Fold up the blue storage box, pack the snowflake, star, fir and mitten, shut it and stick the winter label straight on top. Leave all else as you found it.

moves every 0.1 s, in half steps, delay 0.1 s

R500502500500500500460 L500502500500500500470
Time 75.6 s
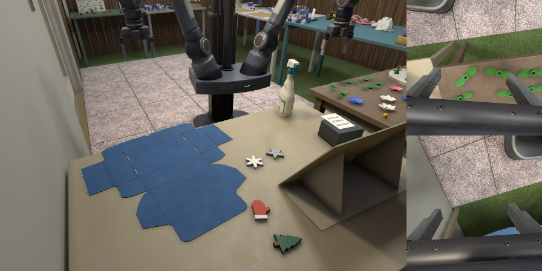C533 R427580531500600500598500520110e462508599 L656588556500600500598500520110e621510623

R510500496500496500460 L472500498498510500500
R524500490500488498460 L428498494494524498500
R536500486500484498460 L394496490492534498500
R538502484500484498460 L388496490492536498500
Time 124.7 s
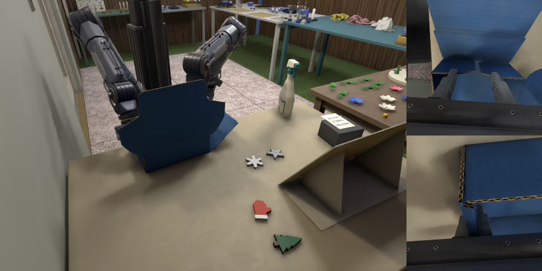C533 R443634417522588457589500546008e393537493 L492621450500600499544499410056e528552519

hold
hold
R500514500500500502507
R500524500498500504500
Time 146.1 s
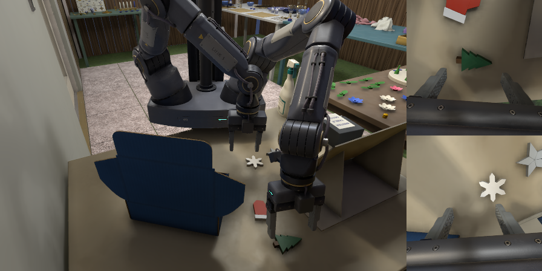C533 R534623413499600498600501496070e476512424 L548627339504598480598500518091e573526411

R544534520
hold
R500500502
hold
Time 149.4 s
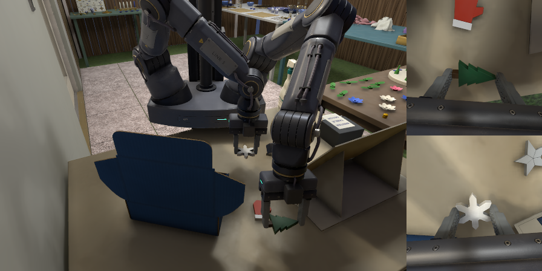C533 R526620407500600497600499492051e469510424 L540619343500598479600500499072e573521414

R404466448496510502500 L464428528500536500500
R404472446496508500500 L468434524500534500500
R406476444494508500500 L480460516500522500500
R404480440494508502500 L492486508
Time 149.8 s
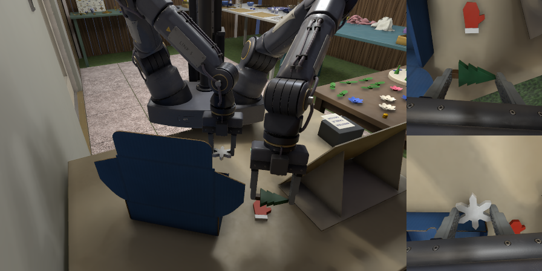C533 R506614396500600493599499486051e453504426 L535606347495598479597500477072e575515419

R406484440496508502500 L498498502
R404488438496508500500e436502500
R404492436496506500500e438508498
R408496436496506500500
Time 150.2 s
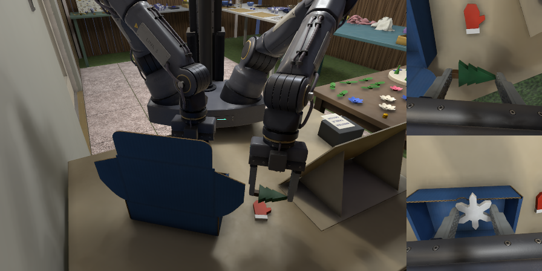C533 R486611383499600491598499481051e439503427 L534606347495598479597500476072e575515420

R408502434496506502500
R412514436496506502500
R430546448
R454580462
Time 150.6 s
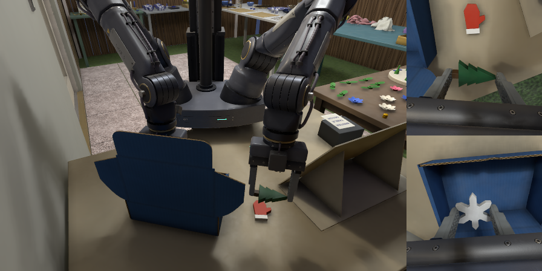C533 R469615371498599489597500477051e432508425 L534606347495598479597500476072e575515420

R474600474
R484598482
R488576490e504548464
R492550494498500500510
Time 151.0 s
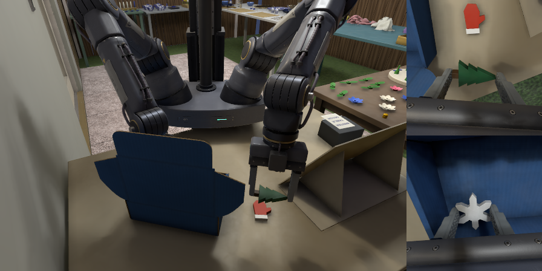C533 R464634366497599489597500477051e433519416 L535606347495598479597500476072e575515420

R498524498
R498508500
hold
hold
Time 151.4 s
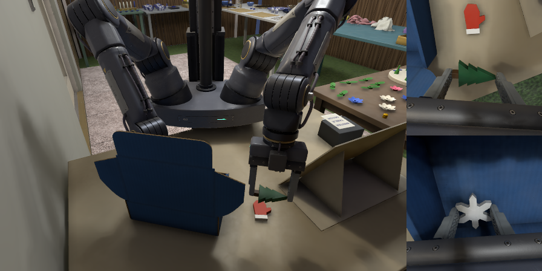C533 R464637366497599488597500477061e433521414 L534606347495598480597500476072e575515420

hold
hold
R500500502
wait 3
R500456508 L466504532
